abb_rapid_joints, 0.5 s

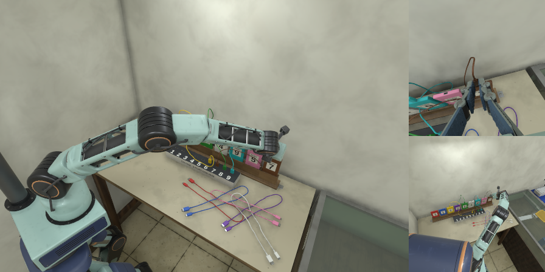R joints 48 55 22 62 26 39 -69, 731 -346 190, 69 15 -71, 22 -98 0, 11. Torso joints 348. Base. Camera -19 -635 865, 57 53 -62, 70 -72 3
MoveAbsJ [48.2,55.4,21.8,61.7,26.4,38.7,-69.5], vmax, fine, tool0;
g_MoveTo 10.8;
Set_torso [347.8];
Set_base [0.0,0.0,0.0];

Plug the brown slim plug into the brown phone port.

MoveAbsJ [48.0,57.1,21.7,61.1,26.1,38.2,-69.9], vmax, fine, tool0;
g_MoveTo 0.0;
Set_base [0.1,-0.1,0.0];
